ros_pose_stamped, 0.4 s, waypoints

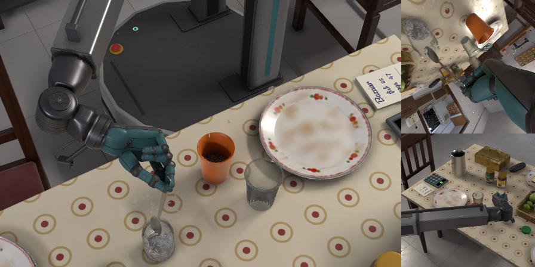R 447 778 220, -13 99 -7, -87 -15 -47, 0, tips 15 42 122, 23 55 121, 7 52 123, -8 29 64, -17 31 57. Camera 671 1319 1243, -27 -49 -83, -88 48 0
pose: {position: {x: 0.4471, y: 0.7775, z: 0.2196}, orientation: {x: -0.652, y: 0.335, z: 0.389, w: 0.558}}
gripper: {position: 0.0000}
thumb: {thumb_x: 0.0153, thumb_y: 0.0425, thumb_z: 0.1221}
index: {index_x: 0.0228, index_y: 0.0555, index_z: 0.1213}
middle: {middle_x: 0.0066, middle_y: 0.0516, middle_z: 0.1225}
ring: {ring_x: -0.0080, ring_y: 0.0288, ring_z: 0.0642}
little: {little_x: -0.0170, little_y: 0.0311, little_z: 0.0568}

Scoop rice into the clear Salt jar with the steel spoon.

pose: {position: {x: 0.4033, y: 0.7576, z: 0.2571}, orientation: {x: -0.686, y: 0.244, z: 0.357, w: 0.585}}
thumb: {thumb_x: 0.0195, thumb_y: 0.0845, thumb_z: 0.0921}
index: {index_x: 0.0205, index_y: 0.0415, index_z: 0.1163}
middle: {middle_x: 0.0026, middle_y: 0.0265, middle_z: 0.1045}
ring: {ring_x: -0.0077, ring_y: 0.0291, ring_z: 0.0627}
little: {little_x: -0.0162, little_y: 0.0312, little_z: 0.0583}
